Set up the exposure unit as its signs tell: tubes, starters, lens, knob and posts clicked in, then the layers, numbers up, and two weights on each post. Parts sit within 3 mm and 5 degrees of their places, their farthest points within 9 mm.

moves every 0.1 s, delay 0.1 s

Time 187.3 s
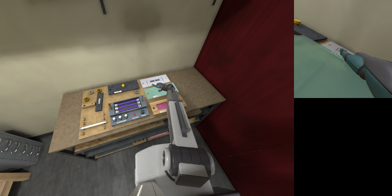C553 R527705435469594514471476593000t563596579i521531562m506528558r488525552l473529556e552658380

R500484500l500500497
R500470499l500501497
R499457498l500501497
R492451495r500503494
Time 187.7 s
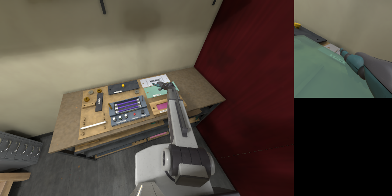C553 R527701435469594514471476593000t563596579i521531563m506528558r488525552l474528554e552652379

R482450490
R471459484498500499500
R461474478l499501497
R455486476
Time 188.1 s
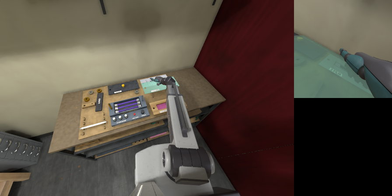C553 R522681431470594514471477593000t563596579i521531562m506527558r488525552l474528554e545635374

R453493475
R453498474
R452500474498500499500l500501497
R453499474
